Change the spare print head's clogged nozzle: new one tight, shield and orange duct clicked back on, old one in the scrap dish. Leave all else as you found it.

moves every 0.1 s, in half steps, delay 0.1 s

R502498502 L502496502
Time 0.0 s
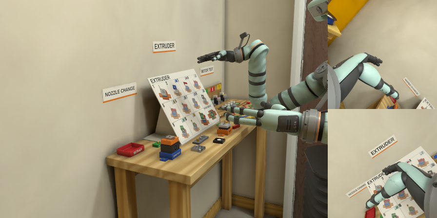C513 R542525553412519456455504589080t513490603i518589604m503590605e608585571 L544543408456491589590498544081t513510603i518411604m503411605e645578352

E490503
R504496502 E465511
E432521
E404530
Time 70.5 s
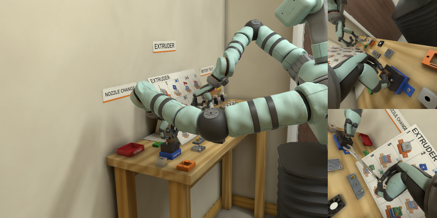C513 R536577550501600500402501518000t515529591i515549592m505529564e602496596 L502591505500600501420501440005t514473590i516447592m505463560e532560440

L504494499499522501500m500500501
Lm500500501
Li499500500m500500501
L501498496t500498500i500503500m500500501
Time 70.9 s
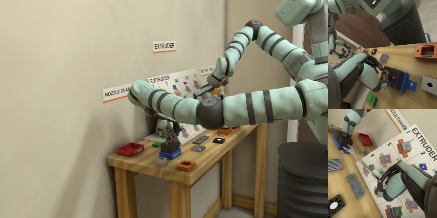C513 R536577550501600500402501518000t515529591i515549592m505529564e602496596 L502591505500600500410501456005t515473591i516447592m505463561e532555449

Lt500496500i500505500m500500501
Lt500496500i500505500
Lt500496500i500505500
Lt500502500
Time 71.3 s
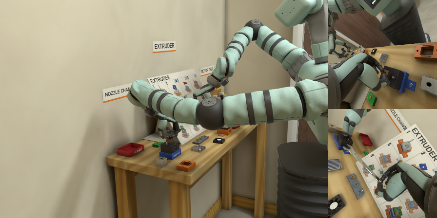C513 R536577550501600500402501518000t515529591i515549592m505529564e602496596 L502591505500600500410500456000t515470591i515452592m506464562e532555449

Lt501499498i501503498
L503498497500492503500t501495496i501506496m500500498
L503498497499456501500t501491495i502508495m500500497
L501498496500418500500
L500498494501400501500t501491496m500500497e505554411
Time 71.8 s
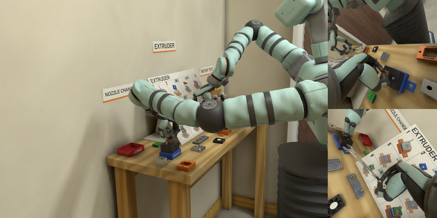C513 R536577550501600499402501518000t515529591i515549592m505529564e602496596 L502591505499600499418499443000t515470590i516453592m506463560e532557444

L501498493501396501500i501508495m500500497
L501498493503398500500
L501498496503398500500m500500497
L503498494501398501500e510512451
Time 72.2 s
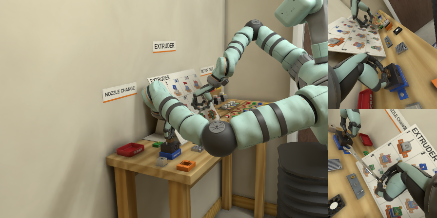C513 R536577550501600499402501518000t515529591i515549592m505529564e602496596 L501591505499600499480499402000t515469590i517452592m506463557e534566425

L503498494501398501500
L504498496503396500500i500510494m500500498
L504498496503396500500e496492507
L503498494501398501500
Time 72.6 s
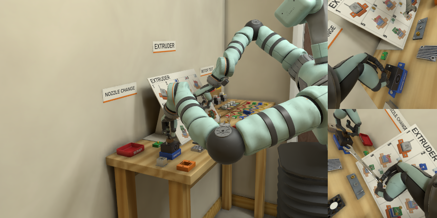C513 R536577550501600499402501518000t515529591i515549592m505529564e602496596 L502591505500600499556499417000t515469590i515452592m506463555e535566417

L501498496501398501500t501493497m500499499
L504498496500396500500
L504498496500396500500
L504498499499398501500
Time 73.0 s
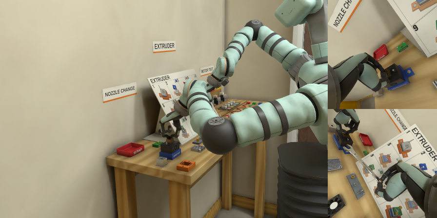C513 R536577550501600500402501518000t515529591i515549592m505529564e602496596 L502591504500600500598499481000t516469590i515451592m506463553e532562426

L504498499500406503500e488422573
L503496497500442503500
L501496496499480501500
L501496496500496500500
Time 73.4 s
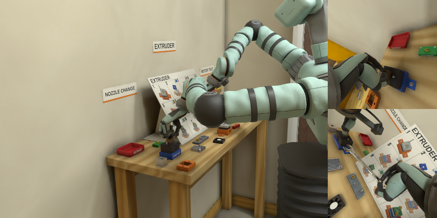C513 R536577550501600499402501518000t515529591i515549592m505529564e602496596 L502591504499600500590501543000t516469590i515452592m506462553e530549439

hold
Lt500495498i502508496
Lt500498499i501503499
L503498497500502500500t500501500i500499500e500494500
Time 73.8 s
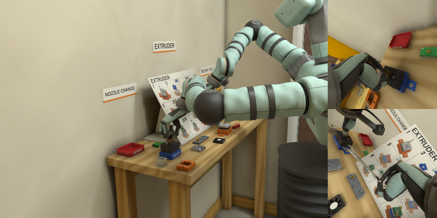C513 R536577550501600499402501518000t515529591i515549592m505529564e602496596 L502591504499600500589501545000t516469590i516452592m506462553e530548440

L503498497500506500500i499498500e499490499
L501498499500514500500t500502500i499497500e499504490
L501498499500552497500t500503500i499497500
L501498499500594497500t500503500
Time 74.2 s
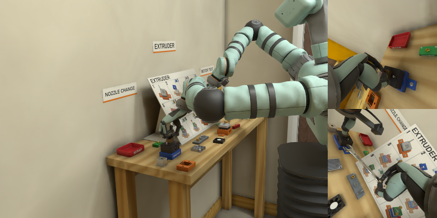C513 R536577550501600499402501518000t515529591i515549592m505529564e602496596 L502591504499600500592501540001t516470590i515450592m506462553e530547439

L500498497500612500500t500501500
L500498497501616501500
L499496499501616501500
L500496500500616500500e517530455
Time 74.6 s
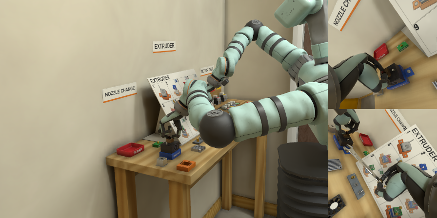C513 R536577550501600500402501518000t515529591i515549592m505529564e602496596 L502591504500600499588499453004t516472590i515448592m506462553e533561419

L500498500501616499500i500499500m500500501
L501498501501614499500t499500500m500501503
L501498501501614499500
L501498501501616499500
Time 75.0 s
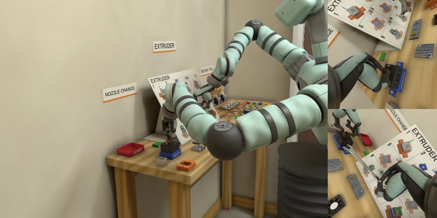C513 R536577550501600500402501518000t515529591i515549592m505529564e602496596 L502591504500600499531499405005t516472590i515448592m506463554e535563416

L503496503500616500500
L504496504500616500500
L506496503500616500500m500500501
L506496500500606500500
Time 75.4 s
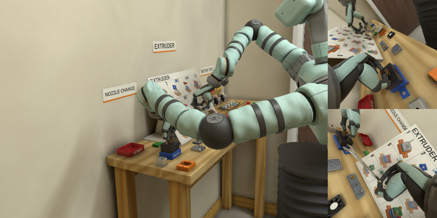C513 R536577550501600500402501518000t515529591i515549592m505529564e602496596 L501591505500600500445500416004t515472590i515448592m506463556e532560432

L504496499499566501500
L504496499499522501500m500500501
Lm500500502
Lt500501500m500500503
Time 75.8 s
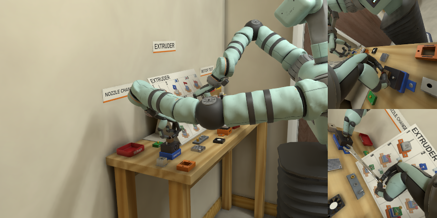C513 R536577550501600499402501518000t515529591i515549592m505529564e602496596 L502591505500600500411500454004t515472590i515448592m506463557e532554447

Lt500498500i501503499m500500505
Lt500496500i501506499
L503496500
Li500505500
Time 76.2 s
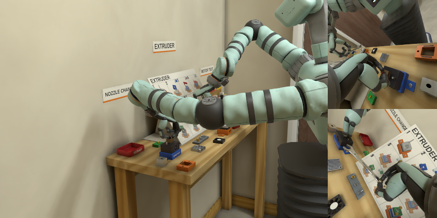C513 R536577550501600500402501518000t515529591i515549592m505529564e602496596 L502591505500600500411500454002t515471590i516450592m506464561e532554447

Lt500501500i500501500
Lt500497498i501503498m500500499
L503498497500492500500t500493496i501506496m500500497
L503498497499452501500t500492495i501507495
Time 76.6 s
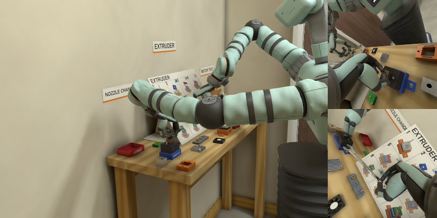C513 R536577550501600500402501518000t515529591i515549592m505529564e602496596 L502591505500600500412500453000t515470590i516453591m506464562e532554447

L500498497499408501500t501491496i501508496m500500497
L500498494501386501500m500500497e505548397
L500496494503384503500
L500498494501384501500i502509495m500500497
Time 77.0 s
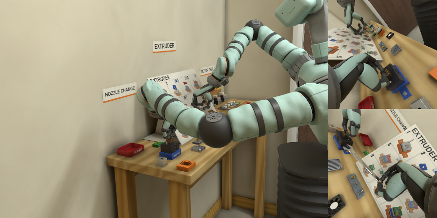C513 R536577550501600499402501518000t515529591i515549592m505529564e602496596 L502591505499600498462498407000t515470590i515452592m506463558e532561431

L501498496503382500500e512506435
L503498494503384500500
L504498496501384501500m500500498
L504498496501384501500
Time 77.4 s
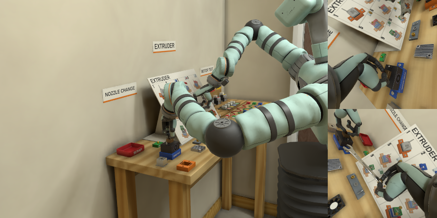C513 R536577550501600499402501518000t515529591i515549592m505529564e602496596 L501591505500600498548499412000t515469590i516452592m506463555e534562416

L504498496501384501500
L506498497501382501500m500499499
L506498497500382503500
L504498499500384503500
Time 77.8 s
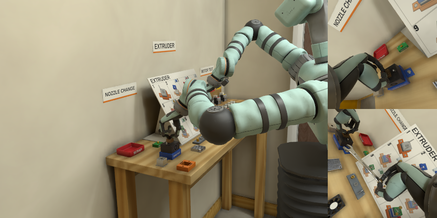C513 R536577550501600500402501518000t515529591i515549592m505529564e602496596 L502591504501600500599499483000t516469590i517452592m506463554e532556423

L504498499500392503500
L503496497499434501500
L503496497499476501500
hold
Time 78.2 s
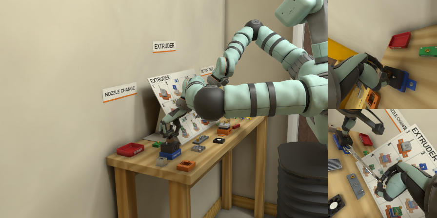C513 R536577550501600499402501518000t515529591i515549592m505529564e602496596 L502591504500600500590500544000t516469590i517452592m506462553e530546439

L501496496
Lt500495498i500508496
L503498497500502500500t500498499i500503498
Lt500501500i500499500
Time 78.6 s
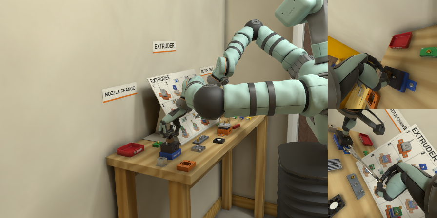C513 R536577550501600499402501518000t515529591i515549592m505529564e602496596 L502591504499600500589501545000t515469590i516452592m506462553e530545440

L503498497500504500500i501498500
L503498497500514500500t500502500i501497500
L501498499500554500500t500503500i500497500e500540458
L500498497499594499500i500498500
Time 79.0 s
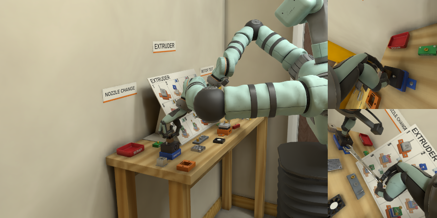C513 R536577550501600499402501518000t515529591i515549592m505529564e602496596 L502591504500600500597500526003t516471590i517449592m506462553e530549435

L500496497500612500500
L500496497500616500500i500499500m500500501
L499496499500616500500i499499500m500501504
L499496501501616499500t499501501m500501506
